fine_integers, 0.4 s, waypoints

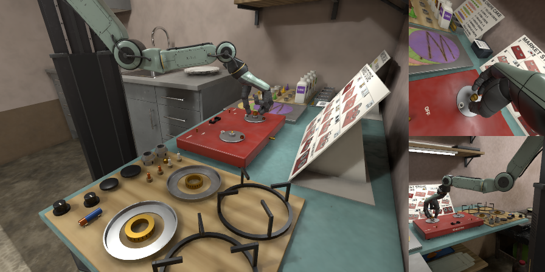R 256 660 90, 0 0 -100, 26 97 0, 30, tips 19 32 149, 31 80 150, 8 81 150, -14 49 78. Base. Camera 1006 258 373, -88 21 -43, 26 97 -4
25603,66044,9017,4095,31096,-49,2997,1887,3177,14864,3097,8035,14993,810,8132,14965,-1380,4920,7799,0,0,0

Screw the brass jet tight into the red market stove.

25663,66030,8991,-1063,31405,55,3025,1906,3186,14867,3094,8039,14992,812,8101,14965,-1382,4817,7896,2,0,2
